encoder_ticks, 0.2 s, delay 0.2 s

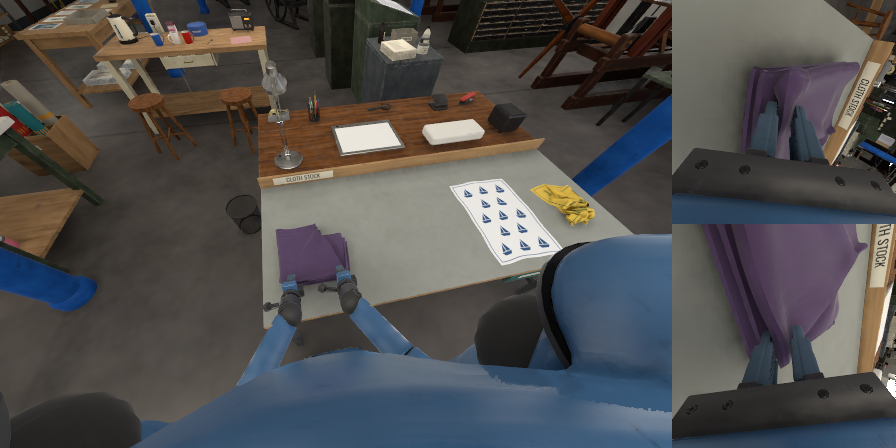R joints -27 -14 88 -39 -34 142, 464 -103 876, 76 1 -65, 65 0 76, 21. L joints -30 -14 88 -41 -36 -34, 464 95 877, 77 1 -64, 64 0 77, 19. Torso joints 840. Base. Head -11 55. Camera 101 -14 1755, 56 -11 -82, -20 -98 0
1735,1884,3055,1610,1665,3661,21,1710,1892,3047,1578,1643,1659,19,840,0,0,2048,1919,2675

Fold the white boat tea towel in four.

1735,1883,3060,1614,1661,3656,26,1708,1891,3052,1577,1635,1663,26,840,0,0,2048,1919,2675
